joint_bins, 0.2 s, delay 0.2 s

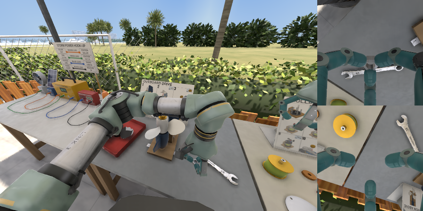R joints 130 63 -102 92 -131 147 78, 428 -426 296, 0 0 -100, 29 96 0, 46, tips 0 -31 133, 27 16 133, -26 16 133. L joints 96 -3 -80 104 -123 121 132, 349 -104 151, 0 0 -100, 41 91 0, 14, tips 0 16 132, 13 -7 132, -13 -7 132. Torso joints 256. Base. Camera 115 6 534, 85 9 -52, 10 -100 0

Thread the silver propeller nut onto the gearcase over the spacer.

128 128 128 128 128 128 128 83 128 128 128 128 128 128 128 128 128 144 135 132 112 135 139 128 0 128 128 128 128 128 128 128 128 128 128 128 128 128
